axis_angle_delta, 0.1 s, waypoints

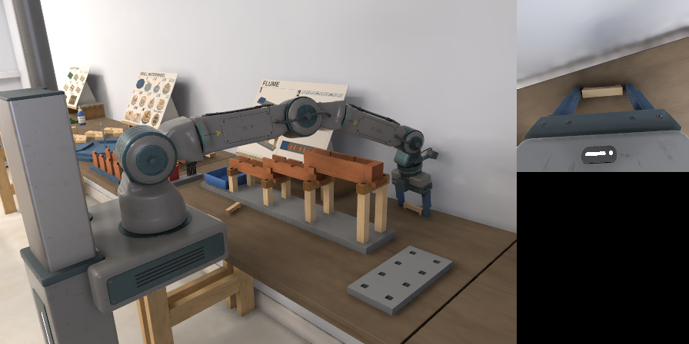R 785 -235 14, 20 -4 -98, -20 -98 0, 86. Base. Camera -329 -837 548, 61 73 -32, 75 -66 -5

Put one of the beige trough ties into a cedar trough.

position: 0.0 -0.1 -0.1; gripper: 5.8
base: 0.0 0.0 0.0
